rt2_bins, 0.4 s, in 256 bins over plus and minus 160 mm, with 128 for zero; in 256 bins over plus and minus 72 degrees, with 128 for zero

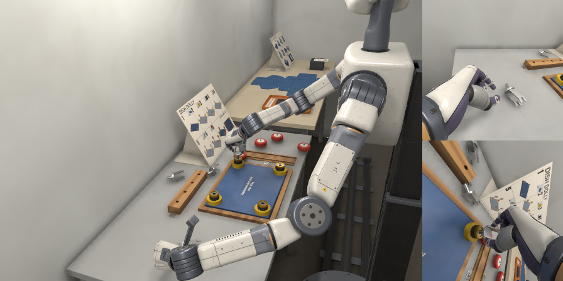R 536 -129 98, -5 -50 -87, 100 -6 -2, 15, tips 14 26 124, 15 66 125, 6 45 63, -10 43 56, -22 42 51. L 526 487 62, 3 -70 -71, -100 -4 0, 7, tips 15 -31 124, 16 -62 125, 7 -43 74, -10 -40 66, -21 -39 59. Base. Camera 88 1218 847, 35 -83 -44, -93 -37 -4

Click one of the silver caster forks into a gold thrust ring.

0 129 128 132 128 128 128 255 128 128 128 128 128 128 128 128 128 128 128 128 128 128 128 128 128 128 128 128 128 236 128 128 128 128 128 128 128 128 128 128 128 128 128 128 128 128 128 128
